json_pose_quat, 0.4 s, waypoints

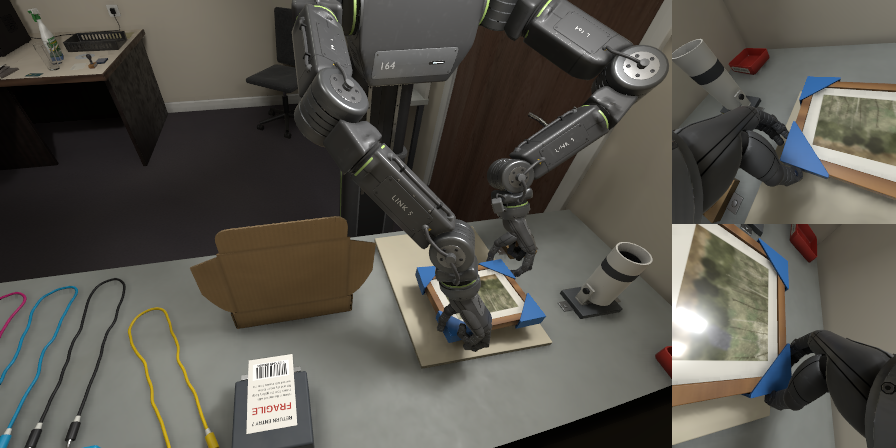R 609 -45 68, 3 -29 -96, 62 76 -21, 40, tips 12 13 105, 19 66 106, 5 66 105, -8 34 55, -18 33 50. L 477 129 72, 10 -38 -92, -69 -70 21, 39, tips 12 -13 105, 20 -66 106, 5 -65 106, -8 -34 55, -18 -33 50. Base. Camera 879 -330 650, -72 14 -68, 19 98 0
{"right": {"position": [0.609, -0.045, 0.068], "rotation": [0.064, 0.322, 0.935, -0.135], "gripper": 0.040, "thumb": [0.012, 0.013, 0.105], "index": [0.019, 0.066, 0.106], "middle": [0.005, 0.066, 0.105], "ring": [-0.008, 0.034, 0.055], "little": [-0.018, 0.033, 0.050]}, "left": {"position": [0.477, 0.129, 0.072], "rotation": [0.160, 0.913, -0.356, 0.119], "gripper": 0.039, "thumb": [0.012, -0.013, 0.105], "index": [0.020, -0.066, 0.106], "middle": [0.005, -0.065, 0.106], "ring": [-0.008, -0.034, 0.055], "little": [-0.018, -0.033, 0.050]}, "base": [0.000, 0.000, 0.000]}

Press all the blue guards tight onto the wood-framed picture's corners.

{"right": {"position": [0.608, -0.053, 0.102], "rotation": [0.048, 0.372, 0.919, -0.118], "thumb": [0.013, 0.013, 0.105], "index": [0.021, 0.065, 0.105], "middle": [0.005, 0.065, 0.105], "ring": [-0.008, 0.034, 0.056]}, "left": {"position": [0.483, 0.135, 0.108], "rotation": [0.144, 0.890, -0.420, 0.100], "thumb": [0.013, -0.014, 0.105], "middle": [0.005, -0.065, 0.105], "ring": [-0.008, -0.034, 0.054]}}
